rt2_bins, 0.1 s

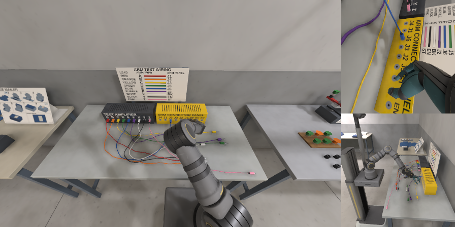R 613 4 78, 48 -48 -74, 71 71 0, 14, tips 13 21 104, 12 59 105, 5 37 62. Base. Camera 22 161 760, 71 2 -70, 3 -100 0

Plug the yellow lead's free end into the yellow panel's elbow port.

0 126 117 126 127 128 114 212 128 128 128 128 128 128 128 128 128 128 128 128
